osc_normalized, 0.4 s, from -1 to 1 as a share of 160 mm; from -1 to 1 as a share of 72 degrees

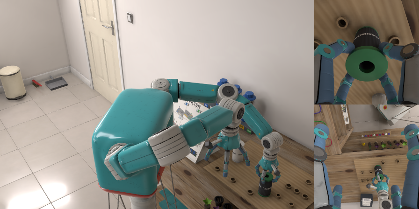R 391 -150 437, 0 0 -100, 0 100 0, 126, tips 0 -73 123, 72 0 123, 0 72 123, -72 0 123. L 567 154 109, 1 1 -100, -41 -91 -1, 51, tips 0 32 123, 32 0 123, 0 -32 122, -32 0 123. Base. Camera 424 -1127 1259, -24 82 -52, 97 25 -5

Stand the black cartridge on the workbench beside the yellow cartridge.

[0.000, 0.000, 0.000, 0.000, 0.000, 0.000, -1.00, 0.000, 0.000, 0.000, 0.000, 0.000, 0.000, 0.000, 0.000, 0.000, 0.000, 0.000, 0.000, 0.000, 0.001, 0.074, 0.000, 0.000, 0.000, 0.46, 0.000, -0.012, -0.006, -0.021, 0.000, -0.011, 0.000, 0.023, -0.009, 0.021, 0.000, -0.010, 0.000, 0.000, 0.000]
